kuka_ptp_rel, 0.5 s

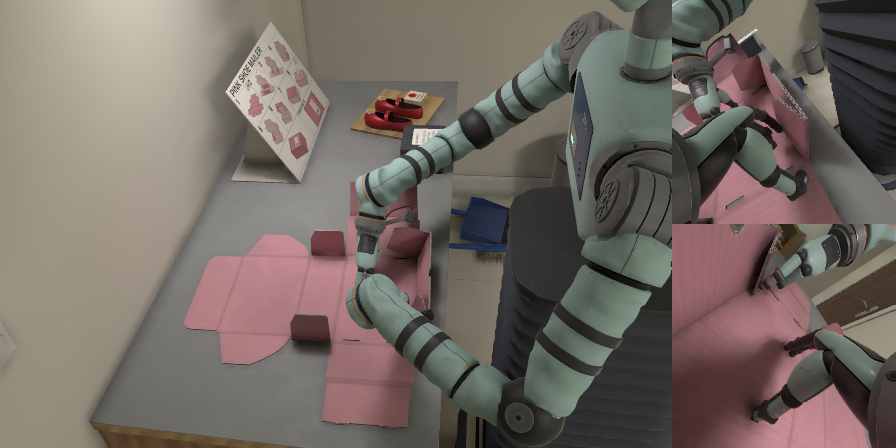R joints 39 21 -49 82 78 -65 -24, 440 8 13, 11 1 -99, 8 100 2, 81, tips 13 -10 102, 18 89 104, 4 89 105. L joints 21 33 -31 101 101 -99 -10, 338 133 27, -26 4 -97, -12 99 7, 42, tips 13 -2 98, 13 -77 100, 5 -37 62. Torso joints 343. Base. Camera 255 884 937, 20 -74 -64, -98 -19 -8

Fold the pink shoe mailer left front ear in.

R: PTP_REL {A1 0.02, A2 -0.02, A3 0.00, A4 -0.07, A5 0.03, A6 0.02, A7 -0.05}
R: GRIP(71.2)
L: PTP_REL {A1 5.09, A2 -1.23, A3 0.19, A4 -7.71, A5 2.26, A6 -0.56, A7 -2.92}
L: GRIP(34.3)
L: SET_thumb({thumb_x -0.5, thumb_y -5.3, thumb_z -6.1})
L: SET_index({index_x -0.1, index_y 4.6, index_z -5.7})
